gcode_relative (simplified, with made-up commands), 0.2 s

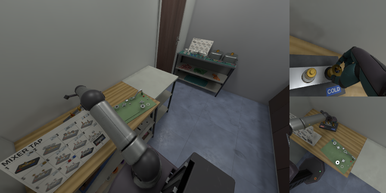R 815 -47 94, 3 7 -100, 97 -26 1, 17, tips 14 25 124, 15 68 125, 7 45 63, -10 43 56, -22 42 51. Base. Camera -3 90 756, 46 -56 -68, -77 -64 0

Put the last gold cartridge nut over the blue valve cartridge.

G91 G1 X0.2 Y-0.2 Z-1.3 A0.0 B0.0 C0.0 S1.7
